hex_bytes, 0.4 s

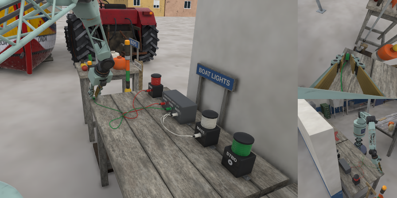R -352 559 1269, -36 82 44, 78 1 63, 26. Camera 599, 1 42 91, 100 -3 0

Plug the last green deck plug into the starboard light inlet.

7E680886B8098007F5DAB
